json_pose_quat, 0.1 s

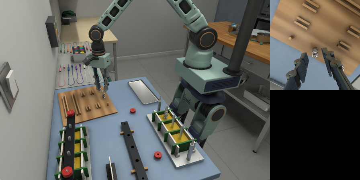R 533 -91 83, 1 1 -100, 78 -62 0, 36. Base. Camera 615 760 586, -25 -81 -53, -96 30 1
{"arm": {"position": [0.533, -0.091, 0.083], "rotation": [0.005, -0.901, -0.434, -0.006], "gripper": 0.036}, "base": [0.000, 0.000, 0.000]}

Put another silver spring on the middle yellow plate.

{"arm": {"position": [0.533, -0.092, 0.079]}}
